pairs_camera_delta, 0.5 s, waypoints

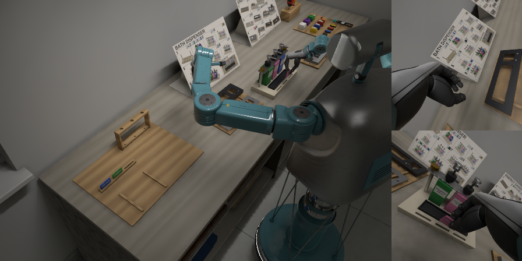R 502 -320 1754, -9 73 67, -72 -51 46, 0, tips 15 38 125, 25 53 126, 6 55 125. L 10 -231 1504, -1 70 72, 31 68 -66, 15, tips 15 -32 124, 24 -61 126, 6 -62 125. Base. Camera 1139, 1 -70 -72

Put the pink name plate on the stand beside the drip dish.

R: position x=-8 y=+21 z=+30 rotation rx=+0.0 ry=-0.3 rz=+0.0 grip=-1 thumb thumb_x=+1 thumb_y=+6 thumb_z=-2 index index_x=-1 index_y=-4 index_z=-1 middle middle_x=+0 middle_y=-3 middle_z=-1 | L: position x=+0 y=+0 z=+0 rotation rx=+0.0 ry=+0.2 rz=-0.3 grip=+1 thumb thumb_x=+0 thumb_y=+1 thumb_z=+0 index index_x=+0 index_y=+0 index_z=+0 middle middle_x=+0 middle_y=+0 middle_z=+0 | base forward=+0 left=-1 turn_left=+0.0
